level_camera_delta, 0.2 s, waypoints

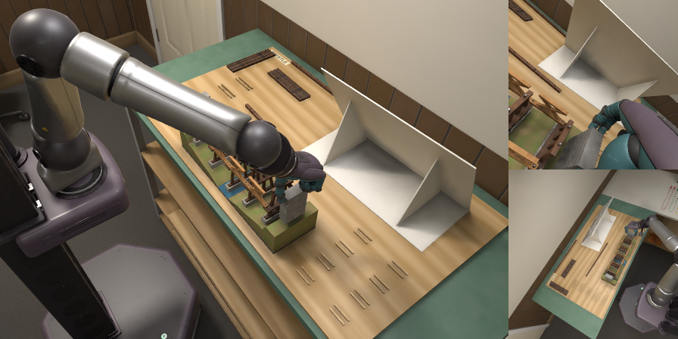R 84 684 555, -2 100 -3, 81 3 59, 52, tips 16 12 125, 21 79 125, 4 78 126, -10 40 66, -21 39 59. Base. Camera 861, 0 74 67, 100 0 0

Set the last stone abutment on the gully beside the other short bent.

R500512500500500501486t500509499i500496500m500495499r500500500l500500500 B500500500
